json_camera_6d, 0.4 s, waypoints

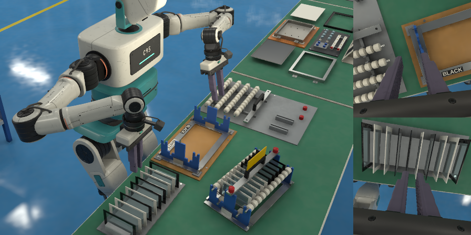R -132 159 1362, -2 80 59, -51 50 -70, 15. L 173 -94 1739, 16 87 48, -64 46 -62, 37. Base. Camera 1116, 3 -80 -60
{"right": {"position": [-0.132, 0.159, 1.362], "rotation": [0.862, 0.318, -0.395, -0.506, 0.503, -0.700], "gripper": 0.015}, "left": {"position": [0.173, -0.094, 1.739], "rotation": [0.755, 0.206, -0.623, -0.637, 0.457, -0.621], "gripper": 0.037}, "base": [0.000, 0.000, 0.000]}

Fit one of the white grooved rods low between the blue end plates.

{"right": {"position": [-0.132, 0.159, 1.362], "rotation": [0.862, 0.318, -0.395, -0.506, 0.503, -0.701], "gripper": 0.015}, "left": {"position": [0.222, -0.108, 1.791], "rotation": [0.420, 0.415, -0.807, -0.904, 0.271, -0.331], "gripper": 0.037}, "base": [0.000, 0.000, 0.000]}
